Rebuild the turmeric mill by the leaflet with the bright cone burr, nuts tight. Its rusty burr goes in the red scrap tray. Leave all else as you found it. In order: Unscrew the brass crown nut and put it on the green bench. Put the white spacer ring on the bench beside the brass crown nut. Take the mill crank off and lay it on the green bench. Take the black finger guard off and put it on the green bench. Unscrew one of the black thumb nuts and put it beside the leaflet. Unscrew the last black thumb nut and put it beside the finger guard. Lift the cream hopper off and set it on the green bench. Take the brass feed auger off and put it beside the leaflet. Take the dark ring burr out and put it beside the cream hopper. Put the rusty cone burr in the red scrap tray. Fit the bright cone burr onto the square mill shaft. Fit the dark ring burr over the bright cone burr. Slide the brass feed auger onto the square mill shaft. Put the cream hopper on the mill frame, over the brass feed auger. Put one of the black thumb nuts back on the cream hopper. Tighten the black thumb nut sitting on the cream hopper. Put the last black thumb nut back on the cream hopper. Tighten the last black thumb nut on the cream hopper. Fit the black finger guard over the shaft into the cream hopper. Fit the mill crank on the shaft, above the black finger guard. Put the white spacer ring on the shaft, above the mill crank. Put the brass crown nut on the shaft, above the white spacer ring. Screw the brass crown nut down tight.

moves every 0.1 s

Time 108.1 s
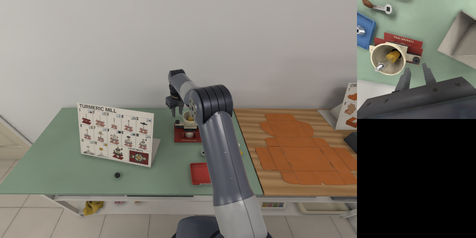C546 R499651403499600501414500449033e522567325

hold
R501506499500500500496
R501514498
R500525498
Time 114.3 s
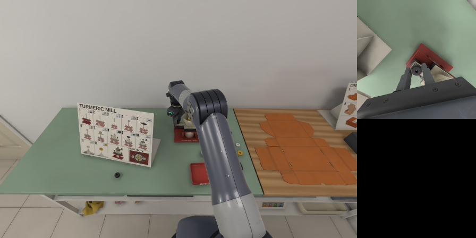C546 R498666403499600500569501572030e521573329

R501499499500558501500
R501498499500557500500
R501499499500558500500
R500499499500558500500
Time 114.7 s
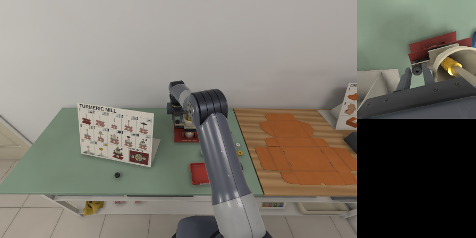C546 R498666403499600500600501492030e521573329

R500499498500558500500
R501499498500558501500
R501499499500559501500
R501499499500559501500
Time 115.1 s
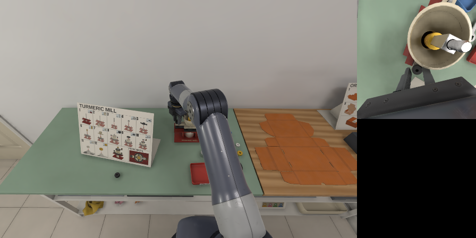C546 R498666403499600500556501417030e521573329

R501499499500558500500
R501498499500557500500
R501499499500558501500
R501499499500559501500
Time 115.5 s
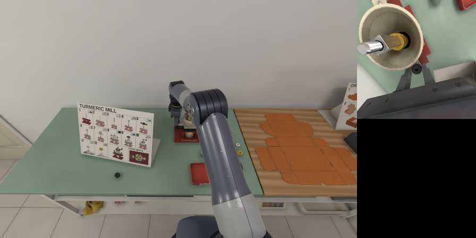C546 R498666403499600500471500404030e521573329

R501499499500558500500
R501499499500558500500
R501499499500545501481
R501499499500522501500
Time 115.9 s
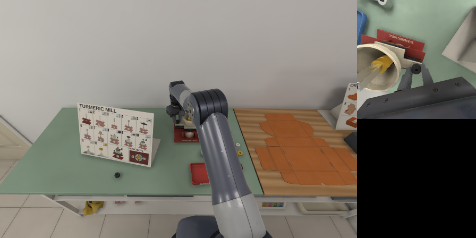C546 R498666403499600500414499448025e521573329

hold
hold
R501499499500486500500
R501499499500463499500
